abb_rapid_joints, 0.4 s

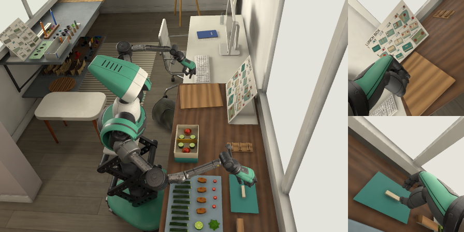R joints 77 45 -56 70 58 -68 19, 679 -321 973, 0 0 -100, 100 1 0, 26, tips 15 26 125, 24 67 125, 6 67 125, -10 40 66, -21 39 60. L joints 64 124 -53 122 115 -50 -8, 367 450 1057, 1 0 -100, -99 17 -1, 0, tips 21 -44 81, 17 -46 124, 6 -43 74, -10 -40 66, -22 -38 60. Torso joints 244. Base. Camera 486 -1142 2214, -12 72 -69, 99 9 -7
T_ROB_R: MoveAbsJ [77.4,45.3,-55.7,70.2,58.4,-68.3,18.5], vmax, fine, tool0;
T_ROB_R: g_MoveTo 25.9;
T_ROB_R: Set_thumb [14.8,26.4,124.7];
T_ROB_R: Set_index [23.8,67.2,125.2];
T_ROB_R: Set_middle [6.5,67.3,125.1];
T_ROB_R: Set_ring [-9.8,39.9,66.1];
T_ROB_R: Set_little [-21.4,39.0,59.6];
T_ROB_L: MoveAbsJ [63.8,124.1,-52.9,122.3,114.6,-50.1,-8.1], vmax, fine, tool0;
T_ROB_L: g_MoveTo 0.0;
T_ROB_L: Set_thumb [21.5,-44.0,80.6];
T_ROB_L: Set_index [17.4,-46.5,124.1];
T_ROB_L: Set_middle [6.1,-43.3,74.3];
T_ROB_L: Set_ring [-10.2,-40.1,66.5];
T_ROB_L: Set_little [-22.3,-38.5,60.2];
Set_torso [243.7];
Set_base [0.0,0.0,0.0];

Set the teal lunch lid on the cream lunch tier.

T_ROB_R: MoveAbsJ [73.3,45.3,-56.1,70.1,56.8,-64.0,19.3], vmax, fine, tool0;
T_ROB_R: g_MoveTo 29.3;
T_ROB_R: Set_thumb [14.8,24.4,124.7];
T_ROB_R: Set_index [23.8,68.9,125.2];
T_ROB_R: Set_middle [6.5,68.9,125.2];
T_ROB_R: Set_ring [-9.8,40.0,66.2];
T_ROB_R: Set_little [-21.1,39.2,59.1];
T_ROB_L: Set_thumb [21.4,-44.2,80.7];
T_ROB_L: Set_index [16.9,-47.4,124.9];
T_ROB_L: Set_middle [6.0,-43.0,74.3];
T_ROB_L: Set_ring [-10.1,-40.1,66.7];
T_ROB_L: Set_little [-22.7,-38.6,60.4];
Set_base [-0.1,-0.1,0.0];
